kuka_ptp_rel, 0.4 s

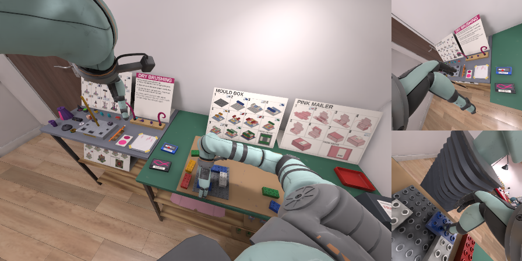R joints 24 55 -30 116 132 -117 -48, 294 -225 47, 1 0 -100, -73 69 -1, 41, tips 13 12 104, 18 66 105, 3 66 105. L joints 133 38 -91 94 119 -91 112, 473 -43 399, 0 0 -100, -100 0 0, 81, tips 13 10 103, 18 -89 104, 3 -90 105. Torso joints 262. Base. Camera 120 -46 596, 61 -41 -67, -52 -85 5

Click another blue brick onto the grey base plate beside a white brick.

R: PTP_REL {A1 -0.41, A2 -0.87, A3 -0.24, A4 -1.42, A5 -1.04, A6 0.00, A7 -1.25}
R: GRIP(40.7)
L: PTP_REL {A1 -0.22, A2 -0.35, A3 0.01, A4 -0.72, A5 -0.01, A6 -0.02, A7 -0.42}
